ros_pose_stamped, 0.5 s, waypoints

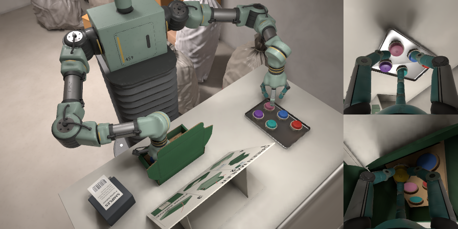R 509 -94 38, 13 -4 -99, -72 69 -12, 31, tips 0 -23 146, 21 12 146, -21 11 146. L 459 484 81, 17 8 -98, 27 95 13, 52, tips 0 34 146, 30 -17 147, -30 -17 147. Base. Camera 960 -227 937, -58 24 -78, 44 89 -5
right_pose: {position: {x: 0.5090, y: -0.0937, z: 0.0384}, orientation: {x: -0.393, y: 0.917, z: -0.045, w: 0.050}}
right_gripper: {position: 0.0311}
right_thumb: {thumb_x: 0.0000, thumb_y: -0.0230, thumb_z: 0.1461}
right_index: {index_x: 0.0210, index_y: 0.0118, index_z: 0.1457}
right_middle: {middle_x: -0.0206, middle_y: 0.0113, middle_z: 0.1462}
left_pose: {position: {x: 0.4594, y: 0.4835, z: 0.0815}, orientation: {x: 0.144, y: 0.985, z: 0.052, w: 0.079}}
left_gripper: {position: 0.0525}
left_thumb: {thumb_x: 0.0000, thumb_y: 0.0344, thumb_z: 0.1464}
left_index: {index_x: 0.0297, index_y: -0.0168, index_z: 0.1469}
left_middle: {middle_x: -0.0296, middle_y: -0.0171, middle_z: 0.1469}
base: {forward: 0.0000, left: 0.0000, turn_left: 0.000}

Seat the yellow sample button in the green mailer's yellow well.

right_pose: {position: {x: 0.5050, y: -0.0924, z: 0.0662}, orientation: {x: -0.393, y: 0.917, z: -0.045, w: 0.050}}
right_gripper: {position: 0.0410}
right_thumb: {thumb_x: 0.0000, thumb_y: -0.0285, thumb_z: 0.1467}
right_index: {index_x: 0.0248, index_y: 0.0138, index_z: 0.1459}
right_middle: {middle_x: -0.0254, middle_y: 0.0133, middle_z: 0.1467}
left_pose: {position: {x: 0.4561, y: 0.4834, z: 0.0404}, orientation: {x: 0.143, y: 0.988, z: 0.016, w: 0.048}}
left_gripper: {position: 0.0402}
left_thumb: {thumb_x: 0.0000, thumb_y: 0.0276, thumb_z: 0.1463}
left_index: {index_x: 0.0222, index_y: -0.0129, index_z: 0.1454}
left_middle: {middle_x: -0.0221, middle_y: -0.0127, middle_z: 0.1454}
base: {forward: 0.0001, left: 0.0000, turn_left: -0.001}
